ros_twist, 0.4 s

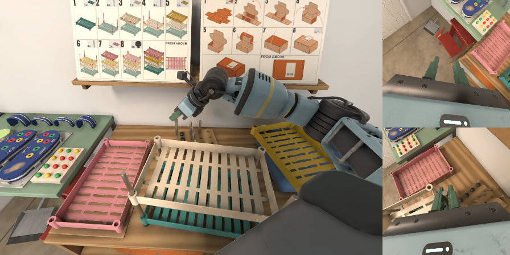R 614 -199 283, 51 44 -74, 65 -76 0, 11. L 368 494 334, 61 4 -79, 8 -100 0, 35. Base. Head -27 40. Camera 160 -38 630, 68 -35 -64, -45 -89 0

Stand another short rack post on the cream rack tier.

right_twist: {linear: {x: 0.005, y: 0.083, z: 0.064}, angular: {x: 0.01, y: -0.03, z: 0.00}}
right_gripper: {position: 0.000}
left_twist: {linear: {x: 0.000, y: 0.000, z: 0.000}, angular: {x: 0.00, y: 0.00, z: 0.00}}
left_gripper: {position: 0.035}
cmd_vel: {linear: {x: 0.000, y: 0.000}, angular: {z: 0.000}}
head: {pan: 0.00, tilt: 0.00}
